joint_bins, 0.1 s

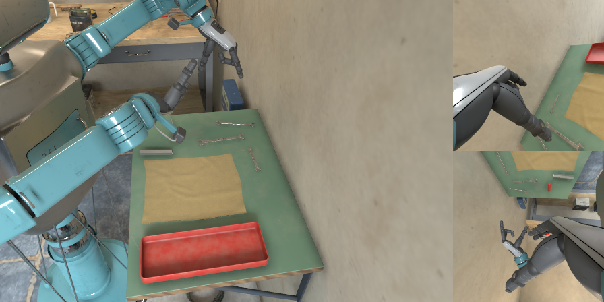R joints 111 34 -90 103 -20 23 -27, 471 85 422, 31 86 41, -39 51 -77, 96, tips 15 -12 123, 21 106 124, 4 106 125. L joints 130 63 -94 110 87 -84 47, 483 298 328, 0 0 -100, -100 0 0, 72, tips 15 12 123, 15 -105 124, 6 -43 75. Torso joints 332. Base. Camera 724 -516 788, -19 72 -67, 96 28 3

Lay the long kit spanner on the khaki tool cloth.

121 126 129 127 160 107 143 255 128 128 128 128 128 128 128 128 128 128 128 128 128 128 128 128 190 128 128 128 128 128 128 128 128 128 129 128 128 128
